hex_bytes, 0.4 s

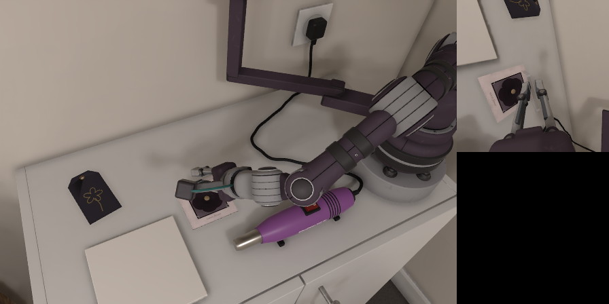R -28 504 367, -50 67 55, -31 -73 61, 10. Camera 555, 3 76 65, 100 -4 0

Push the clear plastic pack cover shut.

83E7836DA99F80F85DC1C
